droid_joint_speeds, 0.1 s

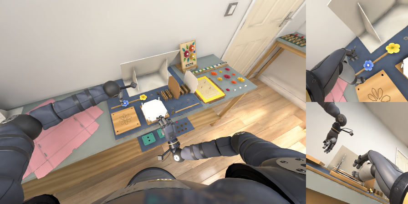R joints 29 33 -105 84 86 89 -43, 438 -91 61, 92 30 -24, 24 6 97, 13, tips 15 33 124, 24 61 126, 6 61 126, -10 40 66, -21 39 60. L joints 61 33 -79 95 29 -77 77, 597 134 117, 0 1 -100, -98 -20 0, 66, tips 15 -6 125, 24 -87 125, 7 -88 125, -10 -40 66, -21 -39 60. Torso joints 776. Base. Head -8 53. Camera 124 -10 679, 59 -8 -80, -13 -99 0

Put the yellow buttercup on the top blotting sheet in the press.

[-0.10, 0.18, 0.00, -0.08, 0.16, 0.52, 0.91, 0.87, 0.000, 0.000, 0.000, 0.000, 0.000, 0.000, 0.000, 0.000, 0.000, 0.000, 0.000, 0.000, 0.000, 0.000, 0.000, 0.05, -0.77, -0.12, -0.89, -0.09, 0.26, -0.13, 0.31, 0.000, 0.000, 0.000, 0.000, 0.000, 0.000, 0.000, 0.000, 0.000, 0.000, 0.000, 0.000, 0.000, 0.000, 0.000, 0.011, 0.000, 0.000, 0.00, 0.00, 0.00]
